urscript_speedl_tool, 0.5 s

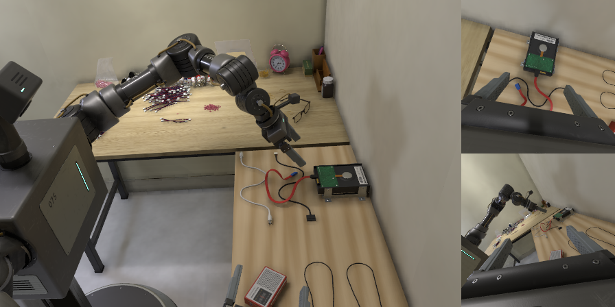R 13 599 390, 20 7 98, 93 31 -21, 110. L 127 682 873, 57 82 -1, -1 0 -100, 110. Camera 829, -6 61 79, 100 10 0

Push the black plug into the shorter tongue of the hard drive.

speedl(in_tool([0.000, 0.000, 0.000, 0.00, 0.00, 0.00]), a=5) # right
rq_move(0) # right
speedl(in_tool([-0.001, 0.000, -0.024, 0.00, 0.00, 0.00]), a=5) # left
rq_move(1) # left
